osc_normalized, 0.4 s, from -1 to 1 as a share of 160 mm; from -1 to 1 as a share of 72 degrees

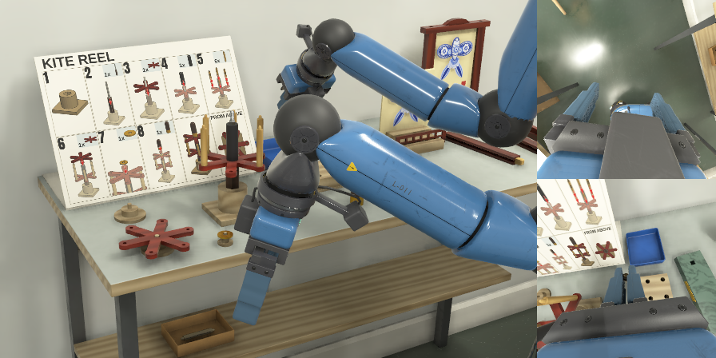R 527 -503 170, 35 -57 -74, -86 -51 -1, 10. L 561 171 154, 26 -4 -97, -14 -99 0, 94. Base. Camera 525 1033 675, 2 -92 -40, -100 -3 1

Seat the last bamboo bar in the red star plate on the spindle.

[-0.034, 0.248, 0.432, 0.000, -0.003, 0.049, 0.99, 0.000, 0.000, 0.000, 0.000, 0.000, 0.000, -1.00, 0.000, 0.000, 0.000]
